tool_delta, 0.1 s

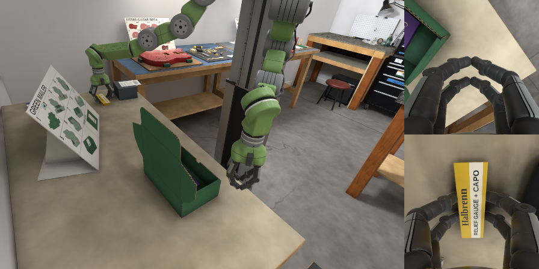R -510 597 1178, 0 100 0, 78 0 63, 34, tips 18 -25 145, 18 25 145, -18 25 145, -18 -25 145. L 162 482 484, 0 100 0, 99 0 -14, 0, tips 19 5 146, 18 -8 146, -18 -8 146, -18 4 146. Base. Camera 611, 5 56 83, 100 -9 0

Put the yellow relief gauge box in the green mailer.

R501500482500500500485t500532485i500455476m500455475r500544475 L500500500500500500500t500497499i500504498m500504498r500497498 B500500500
